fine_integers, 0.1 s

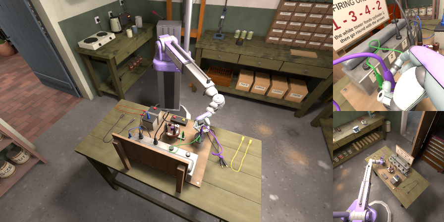R 814 293 998, 79 6 -61, 6 -100 -2, 0, tips 19 35 104, 19 60 104, 7 32 70, -8 29 64, -17 31 57. Base. Camera 1377 167 1762, -69 -10 -72, -12 99 -2
81417,29342,99823,-27840,-737,-13620,0,1933,3486,10364,1885,5980,10404,677,3241,6984,-756,2859,6396,-1725,3094,5673,0,0,0

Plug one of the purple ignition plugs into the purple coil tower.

81458,29336,99047,-27841,-727,-13616,0,1927,4884,9472,2223,4409,9344,675,3243,6977,-771,2861,6278,-1664,3112,5739,-7,-14,0
